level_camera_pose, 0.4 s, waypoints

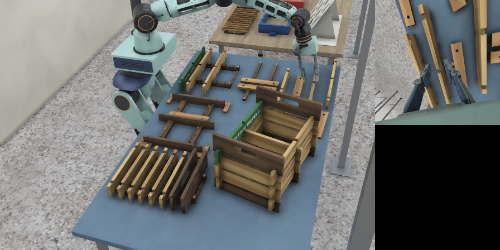R 480 1052 1667, 23 97 -9, -92 25 31, 38. Base. Camera 1944, -4 61 79, 100 7 0
R620763667523597491408525531038 B500500500

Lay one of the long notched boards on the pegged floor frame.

R620763667524597491408525531038 B505504495
